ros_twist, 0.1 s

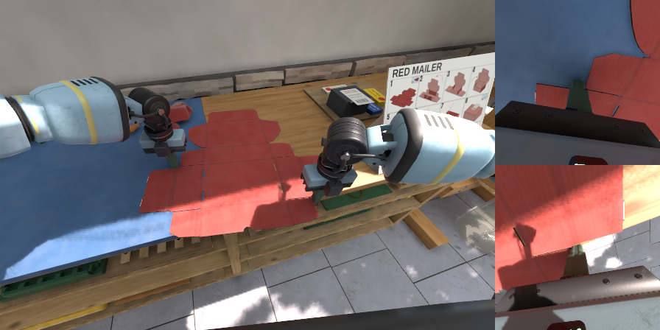R 471 -221 12, 1 -1 -100, 3 -100 1, 0. L 630 195 12, 0 1 -100, 2 -100 -1, 0. Base. Head -5 49. Camera 213 -6 460, 66 -6 -75, -8 -100 0

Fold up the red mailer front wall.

right_twist: {linear: {x: -0.037, y: -0.005, z: 0.049}, angular: {x: -0.03, y: 0.02, z: -0.04}}
right_gripper: {position: 0.000}
left_twist: {linear: {x: -0.004, y: 0.020, z: 0.060}, angular: {x: -0.06, y: 0.04, z: -0.10}}
left_gripper: {position: 0.000}
cmd_vel: {linear: {x: 0.000, y: 0.000}, angular: {z: 0.00}}
head: {pan: 0.00, tilt: 0.00}
